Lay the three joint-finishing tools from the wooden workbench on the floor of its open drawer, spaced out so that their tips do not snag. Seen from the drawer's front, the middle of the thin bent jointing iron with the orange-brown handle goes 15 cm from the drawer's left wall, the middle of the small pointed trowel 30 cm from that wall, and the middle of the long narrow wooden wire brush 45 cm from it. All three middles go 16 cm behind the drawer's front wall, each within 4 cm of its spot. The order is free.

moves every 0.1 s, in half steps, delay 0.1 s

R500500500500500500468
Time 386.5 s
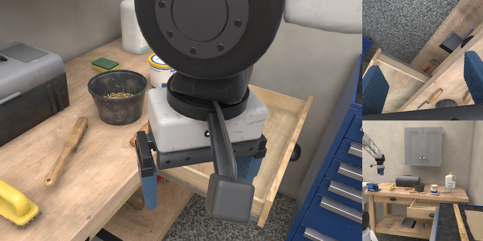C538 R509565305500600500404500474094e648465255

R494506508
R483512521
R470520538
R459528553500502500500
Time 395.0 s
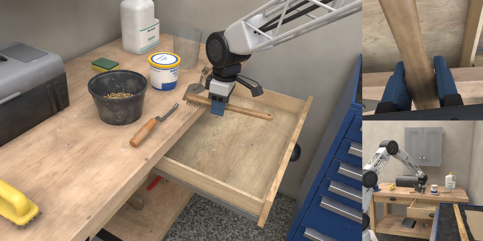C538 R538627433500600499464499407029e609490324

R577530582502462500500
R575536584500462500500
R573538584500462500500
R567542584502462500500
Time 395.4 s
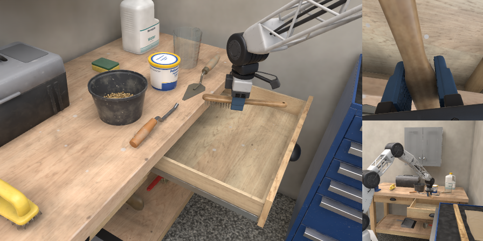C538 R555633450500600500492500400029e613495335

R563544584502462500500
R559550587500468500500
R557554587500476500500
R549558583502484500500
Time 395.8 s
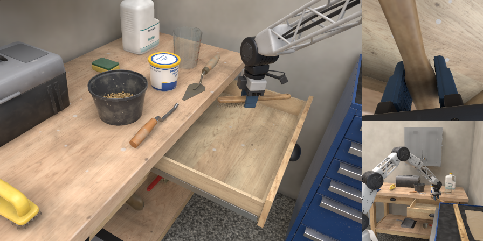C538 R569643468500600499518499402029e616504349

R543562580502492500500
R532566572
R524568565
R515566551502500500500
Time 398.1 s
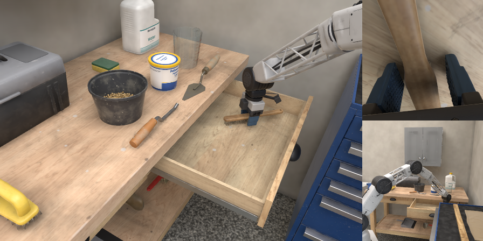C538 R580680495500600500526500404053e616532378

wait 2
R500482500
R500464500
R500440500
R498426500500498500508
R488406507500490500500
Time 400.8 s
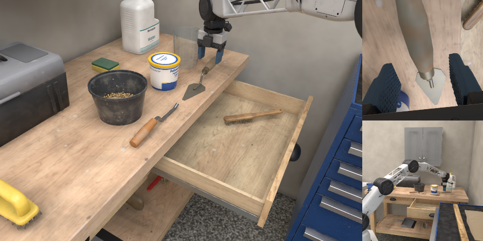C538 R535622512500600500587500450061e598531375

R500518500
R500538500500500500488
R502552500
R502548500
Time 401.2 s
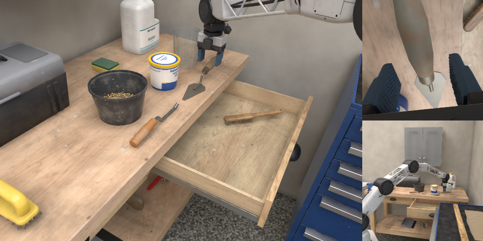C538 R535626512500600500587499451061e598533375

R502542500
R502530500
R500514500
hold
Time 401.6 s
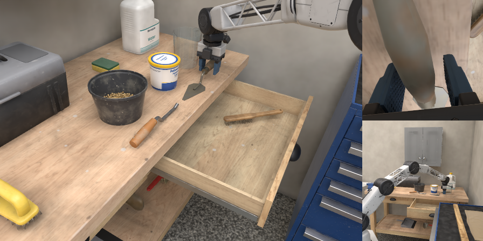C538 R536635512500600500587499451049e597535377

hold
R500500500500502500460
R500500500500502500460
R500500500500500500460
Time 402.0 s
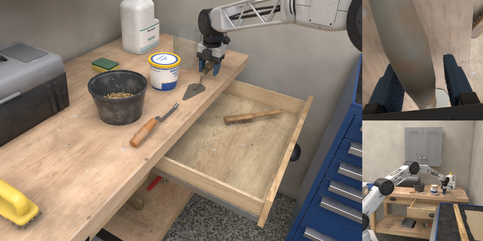C538 R535635512500600500587499450049e597536377

R500500500500500500460
R500500500500500500473
hold
R500494500
R500484500
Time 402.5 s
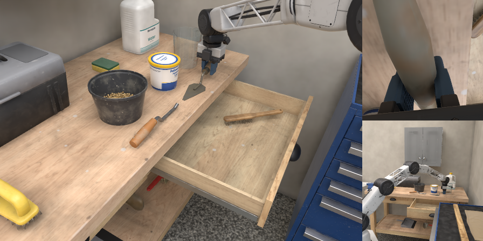C538 R535635512500600500587499450025e597536377

R500472500
R500462500500500502500
R500460500
R500464500
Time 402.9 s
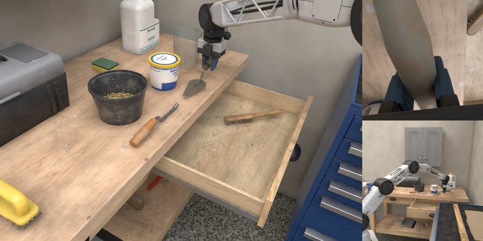C538 R535629512500600500587500450025e598534376

R500476500
R500488500
hold
hold
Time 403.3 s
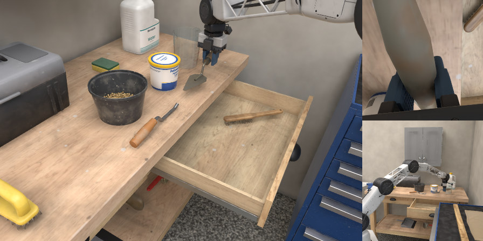C538 R535625512500600500587500450025e598532375

R511496489
R525492477498502500500
R540490462498508500500
R553494449498514500500
R564496436500522500500
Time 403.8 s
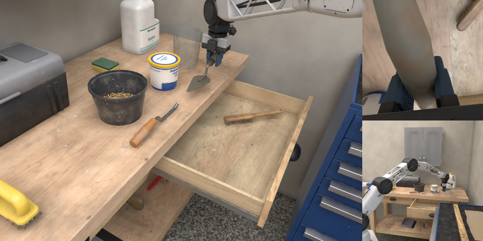C538 R540625507500600500585500448025e601527371

R574502428498528500500
R578512425498530500500
R578522427498532500500
R574534430498532500500
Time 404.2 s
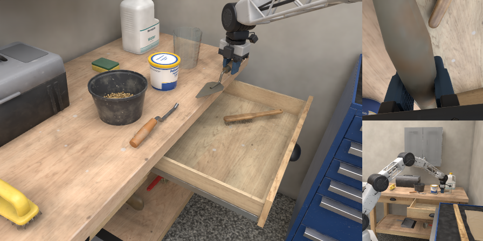C538 R555625493500600500574500433025e610513360

R570542432498532500500
R566554436498532500500
R561566442498532500500
R549576451498532500500
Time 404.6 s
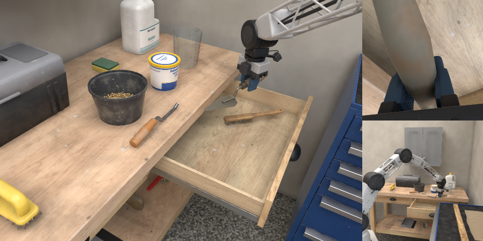C538 R570635478500600500556500417025e617505352

R540580460500530500500
R530580470500526500500e503508516
R523576479500524502500
R513572487498518502500
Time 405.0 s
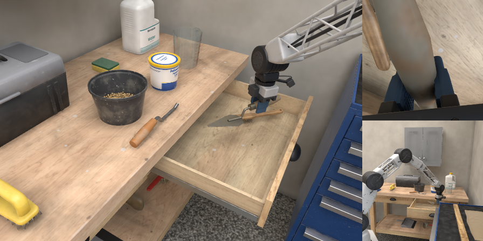C538 R579652470500600500536500407025e620506352

R508568492498512500500
R504560496500506500500
R502550498
R500542500
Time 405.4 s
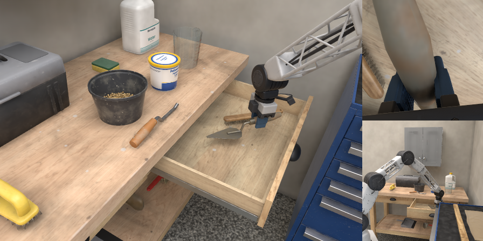C538 R581666467500600500527499404025e619511358

R500534500
R500526500
R500518500
R500510498
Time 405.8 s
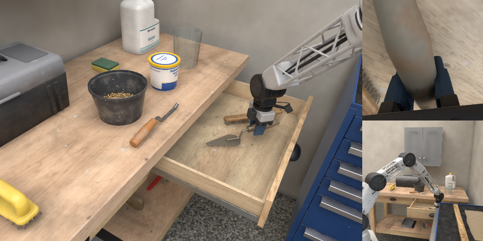C538 R582674468500600500527500404025e618515361

hold
hold
R500502500500500500524
hold
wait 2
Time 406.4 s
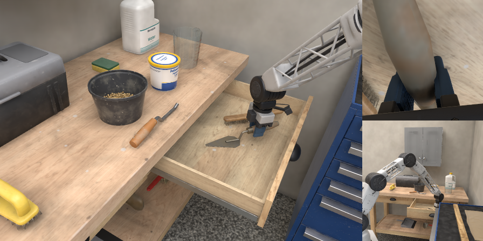C538 R582675467500600500527500404025e618516362

hold
hold
hold
hold
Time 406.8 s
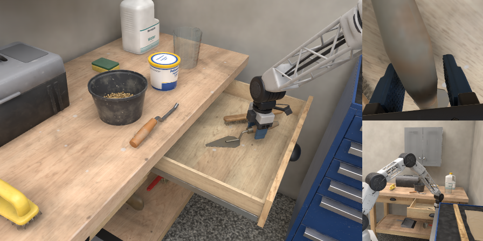C538 R581675467500600500527500404049e617516362

R500484500
R498466500
R496444500
R492430496502500500513
R473420486504496500500
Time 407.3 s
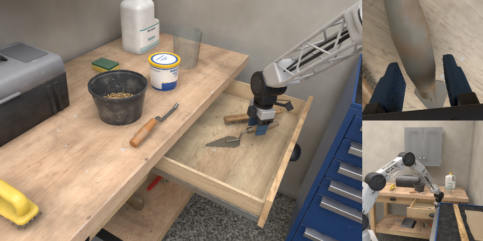C538 R581669467500600500527500404049e618512359

R450422473504488502500
R432426466508482504500
R422436461510476503500
R415444457512474505500
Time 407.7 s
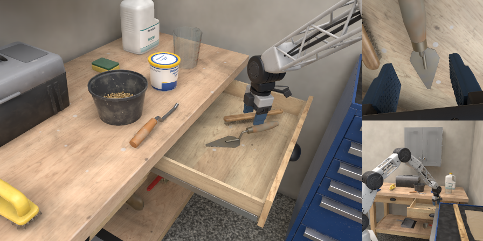C538 R572653462499600504534504406062e617503348

R413450457512472507500
R413454455512472507500
R411456455510474507500
R409458453510474507500
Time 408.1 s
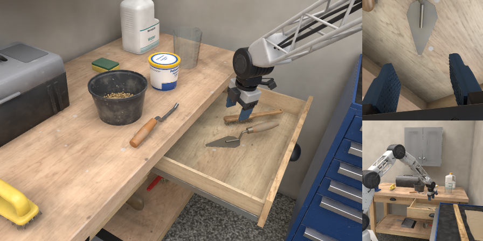C538 R554642453493599512551514415062e613497336

R409460453511472509500
R409464453511472509500
R407464451511472509500
R405466452509472512500
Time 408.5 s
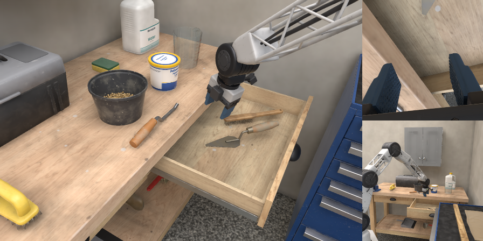C538 R534633443484597518566524429062e609493327

R405470452509474512500
R405472450509474512500
R405474450507474512500
R409480451507474512500
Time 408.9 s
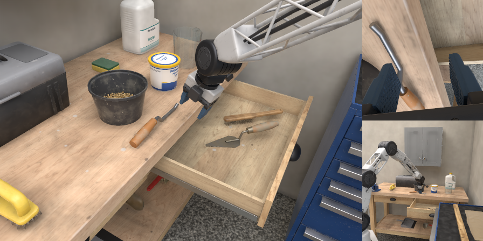C538 R514626433473594520576534445062e605491319

R413486453505478510500
R423494458502484508500
R438502468502490506500
R459512476
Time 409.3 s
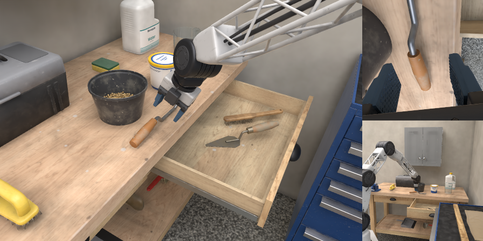C538 R496623423464591518581541459062e600491315

R475516485
hold
hold
hold
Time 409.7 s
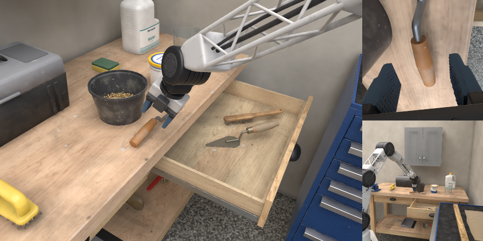C538 R490626419462591518582542461062e596492315

R500500500
R498504500
R492518504
R486532507500500500486
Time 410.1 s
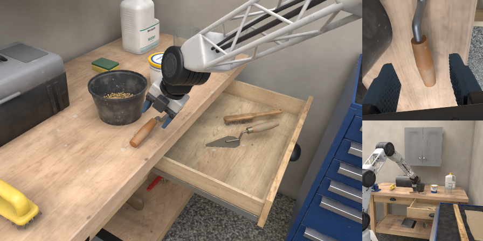C538 R489626420462591518582542461062e596492315

R483544509
R483546509
R484540507
R488526505
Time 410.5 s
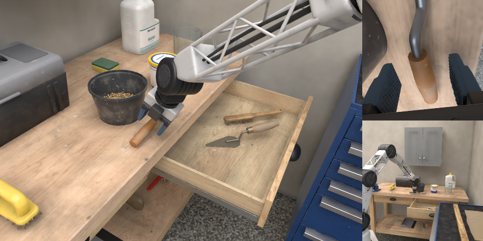C538 R486635421462591518582542461054e592497320

R494514502
hold
hold
R500500500500500500460
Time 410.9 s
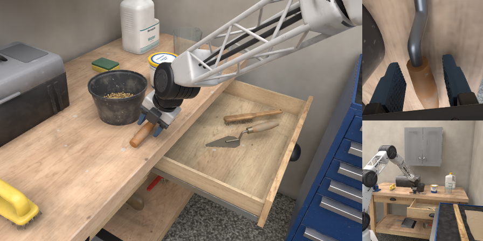C538 R485638422462591518582542461048e590499321

R500500500500500500460
R500500500500500500460
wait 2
R500500500500500500463
hold
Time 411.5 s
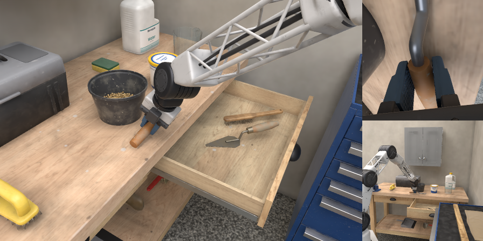C538 R484637422462591518582542461025e590499321

hold
R502496500
R506488498
R510476495
R514466493
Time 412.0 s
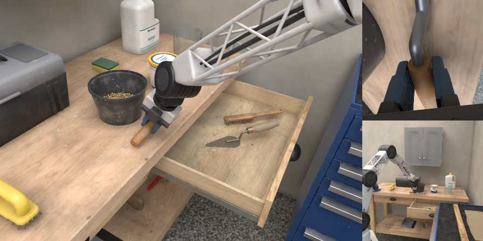C538 R485636422462591518582542461025e590498321

R516462493
R514466495
R510480495
R504492498
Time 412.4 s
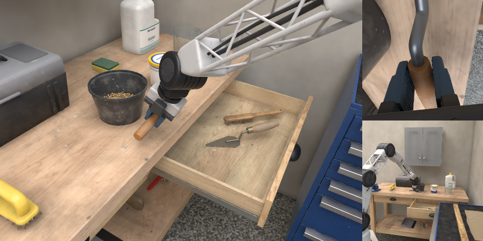C538 R488629420462591519582542461025e594495317

hold
hold
hold
R516496503
R534492506500502500500
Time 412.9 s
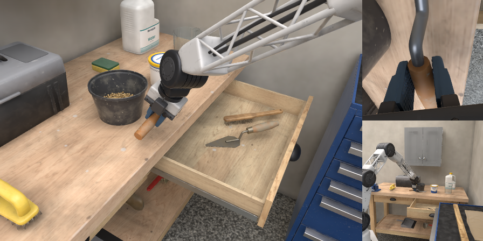C538 R489628420462591518582542461025e595494317

R555488509500510500500
R573488512500518500500
R591498517500526500500
R603508520500532500500
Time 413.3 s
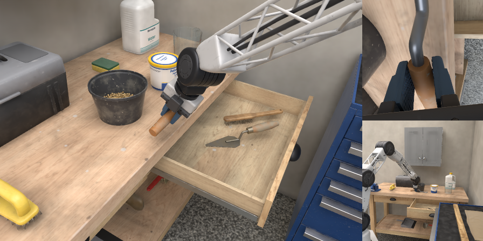C538 R502627422464591522578542453025e601491315

R605524518500536500500e534480498
R603536520500538500500
R593558517500538498500
R581572515500536498500
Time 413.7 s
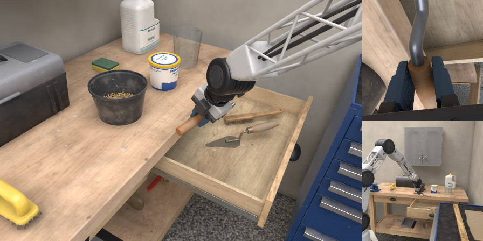C538 R524633427470591530562542434025e609487314

R565584512500536500500
R551588509500534500500
R536588506502532500500
R524586505502530500500
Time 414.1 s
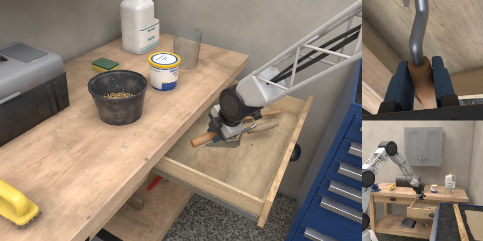C538 R537650429479591537544542421025e608491320

R516578501500522500500
R508570502500516500500
R504560500500510500500
R502552500
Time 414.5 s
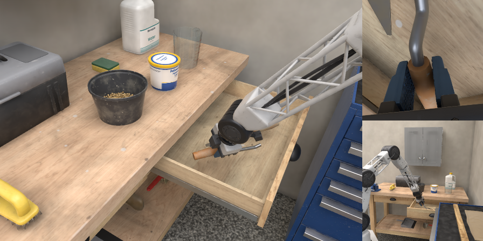C538 R539667430485591540531542415025e604500326

R502542500
R500536500
R500528500
R500520500
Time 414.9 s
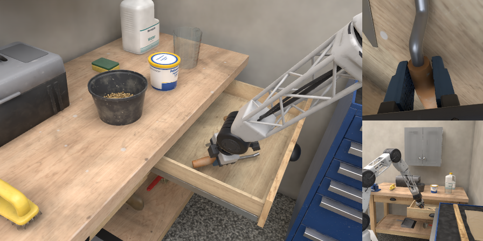C538 R540676429485591540531542415025e602506330

R500508500
hold
hold
hold
R500502500500500500524
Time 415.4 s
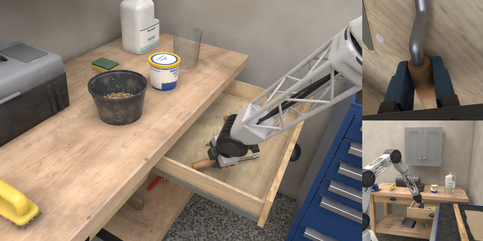C538 R540677430486591540531542415025e601508331

hold
hold
hold
hold
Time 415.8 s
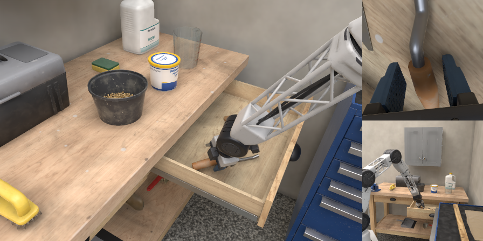C538 R540677430486591540531542415049e601508331

hold
R500494496
R504482492
R505464486
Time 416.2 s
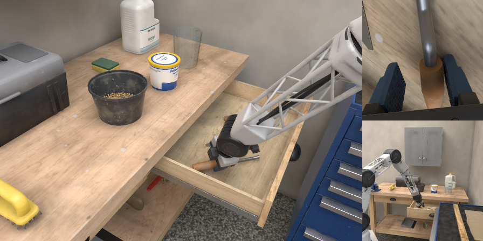C538 R540677429486591540531542415049e601508330

R507448480
R507432480496500498531
R507416484488500495500
R511408481482502493500
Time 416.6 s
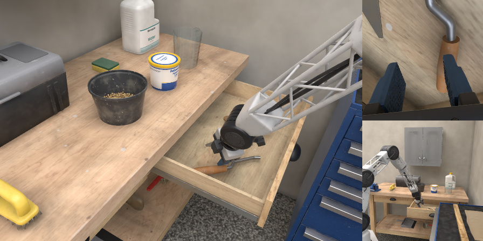C538 R541664425486591538531541414049e605500324

R515404475478500493500
R518408469475500491500
R522412465475500491500
R522422465477500491500
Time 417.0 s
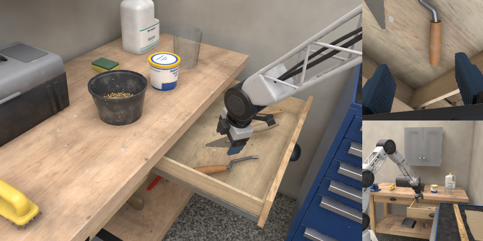C538 R545645419492597524532525409080e611488316

R520434467482500493500
R516452473488500495500
R513466481
R507482490
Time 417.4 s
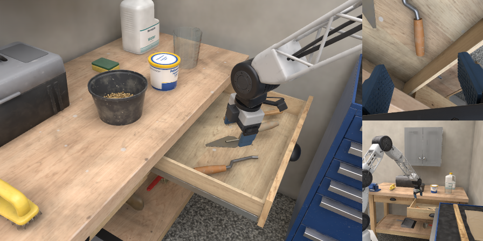C538 R549632413496599513533514407080e617482308

R504490496498500500500
hold
hold
hold
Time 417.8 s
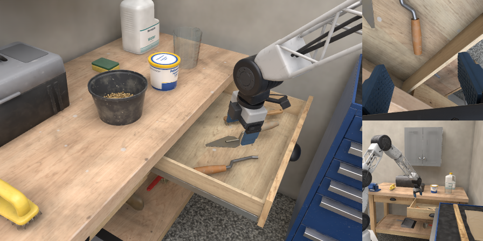C538 R549630412496599512533513407080e619480306

hold
hold
hold
hold
